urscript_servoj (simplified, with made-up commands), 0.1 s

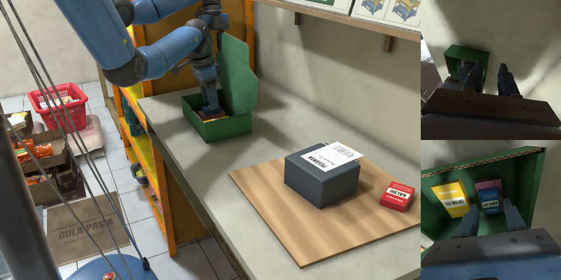R joints -31 18 78 -5 -90 41, 512 23 932, 14 -2 -99, 17 99 0, 48. L joints -2 35 70 13 -110 -93, 613 151 1042, -10 -20 -97, 98 -16 -7, 31. Torso joints 822. Base. Camera -18 -949 1401, 41 77 -48, 86 -50 -6
right: servoj([-0.5456, 0.3219, 1.3629, -0.0926, -1.5794, 0.7116])
right: rq_move(124)
left: servoj([-0.0367, 0.6144, 1.2274, 0.2200, -1.9273, -1.6199])
left: rq_move(171)
set_torso([0.822])
set_base([0.000, 0.000, 0.0000])

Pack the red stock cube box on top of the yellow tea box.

right: servoj([-0.5354, 0.3220, 1.5433, -0.0930, -1.7599, 0.6848])
left: servoj([-0.0372, 0.6139, 1.2286, 0.2198, -1.9278, -1.6193])
set_base([0.000, 0.000, -0.0001])
